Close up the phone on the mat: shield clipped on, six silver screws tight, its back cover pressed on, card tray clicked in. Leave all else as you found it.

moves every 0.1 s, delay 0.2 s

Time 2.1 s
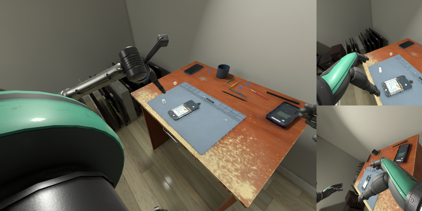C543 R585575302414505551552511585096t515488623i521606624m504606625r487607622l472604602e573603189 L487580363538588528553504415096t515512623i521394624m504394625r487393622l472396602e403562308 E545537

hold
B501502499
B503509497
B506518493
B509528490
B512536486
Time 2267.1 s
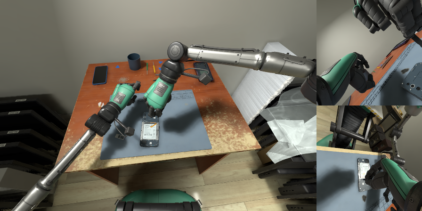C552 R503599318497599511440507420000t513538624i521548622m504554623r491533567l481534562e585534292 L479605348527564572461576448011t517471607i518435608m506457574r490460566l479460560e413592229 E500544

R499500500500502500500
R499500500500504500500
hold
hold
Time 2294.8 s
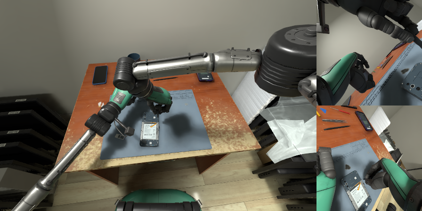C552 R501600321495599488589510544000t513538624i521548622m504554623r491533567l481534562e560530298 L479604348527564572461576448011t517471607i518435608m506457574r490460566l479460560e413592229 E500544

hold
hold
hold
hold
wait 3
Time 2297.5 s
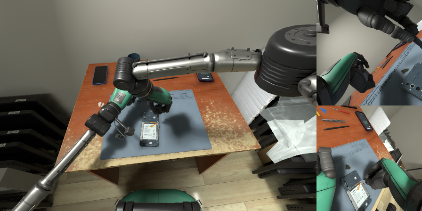C552 R501600321495599488589510544000t513538624i521548622m504554623r491533567l481534562e560530298 L479604348527564572461576448011t517471607i518435608m506457574r490460566l479460560e413592229 E500544

hold
hold
hold
hold
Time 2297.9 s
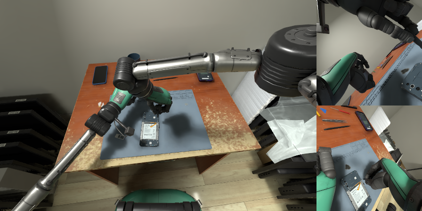C552 R501600321495599488589510544000t513538624i521548622m504554623r491533567l481534562e560530298 L479604348527564572461576448011t517471607i518435608m506457574r490460566l479460560e413592229 E500544

hold
hold
hold
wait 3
R500499500499501500500
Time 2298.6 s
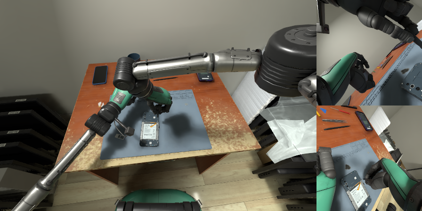C552 R501600321495599488589510544000t513538624i521548622m504554623r491533567l481534562e560530298 L479604348527564572461576448011t517471607i518435608m506457574r490460566l479460560e413592229 E500544

R501498500
R500498500499498500500
R499497500500492500500
R498497500501481501500
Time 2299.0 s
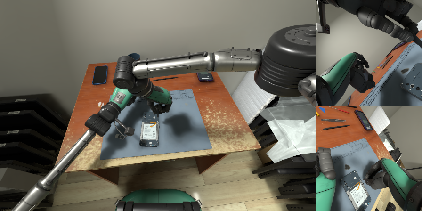C552 R501599321495599487589510544000t513538624i521548622m504554623r491533567l481534562e561530298 L479604348527564572461576448011t517471607i518435608m506457574r490460566l479460560e413592229 E500544

R498498499501470501500
R498499498501458500500e518485498
R498500497501449500500
R497499497501444500500e532482494
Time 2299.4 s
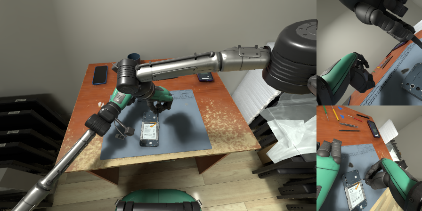C552 R500599321501599486559510580000t513538624i521548622m504554623r491533567l481534562e565527298 L479604348527564572461576448011t517471607i518435608m506457574r490460566l479460560e413592229 E500544

R498500496501443501500
R499499495501443501500e538487489
R500500495501443501500e538489487
R500499495501442500500e538490485
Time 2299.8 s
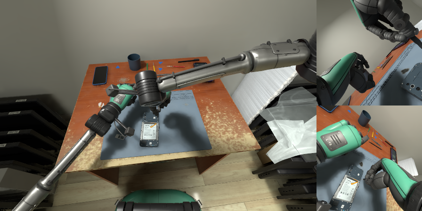C552 R500599319509599491494510599000t513538624i521548622m504554623r491533567l481534562e578521295 L479605348527564572461576448011t517471607i518435608m506457574r490460566l479460560e413592229 E500544

R501499496500443501500e534492484
R502499496500448501500e526490486
R503500498500453501500e515485490
R503500498500457501500
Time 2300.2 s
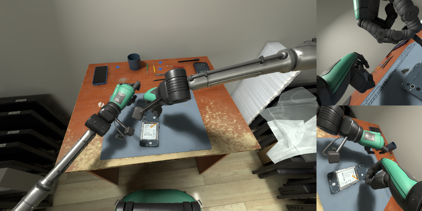C552 R500599317513599500426509567000t513538624i521548622m504554623r491533567l481534562e591517289 L479605348527564572461576448011t517471607i518435608m506457574r490460566l479460560e413592229 E500544

R502499500500460501500
R502499501500463501500
R502499501501462501500e510531499
R504500500501457501500e508547500
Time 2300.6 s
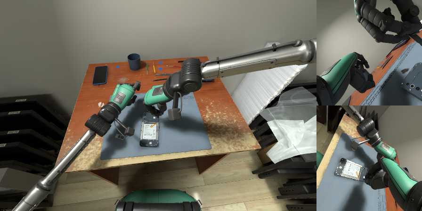C552 R501599317509599507401509511000t513538624i521548622m504554623r491533567l481534562e593515288 L479605348527564572461576448011t517471607i518435608m506457574r490460566l479460560e413592229 E500544

R506501500500453500500e499543503
R505500501500448500500e485528508
R503500501501445501500e474517513
R502500502501443501500
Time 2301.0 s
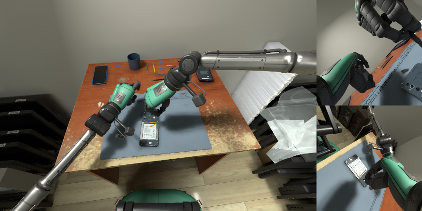C552 R503599317502599512416508447000t513538624i521548622m504554623r491533567l481534562e593530289 L479604348527564572461576448011t517471607i518435608m506457574r490460566l479460560e413592229 E500544

R503500502501443501500
R502500502501450500500e464502514
R502500503501460499500
R501500502501477499500
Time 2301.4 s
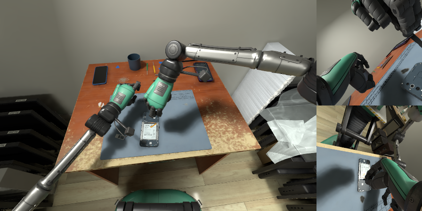C552 R503599318492599511465507406000t513538624i521548622m504554623r491533567l481534562e580534294 L479605348527564572461576448011t517471607i518435608m506457574r490460566l479460560e413592229 E500544

R500501501500493499500
R500501500500504499500
R501501499500507499500
R501501499500505500500
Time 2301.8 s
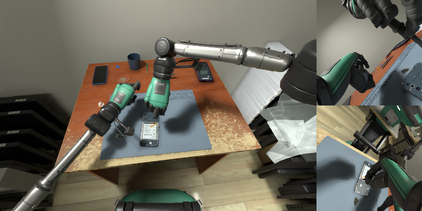C552 R504599319492599509481508402000t513538624i521548622m504554623r491533567l481534562e576534296 L479604348527564572461576448011t517471607i518435608m506457574r490460566l479460560e413592229 E500544

R500500500
hold
hold
hold
R500500500501502500500
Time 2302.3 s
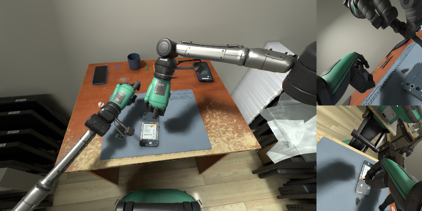C552 R503599319492599510478508403000t513538624i521548622m504554623r491533567l481534562e577534295 L479604348527564572461576448011t517471607i518435608m506457574r490460566l479460560e413592229 E500544

R500500500500504500500
hold
hold
R500500499500502500500
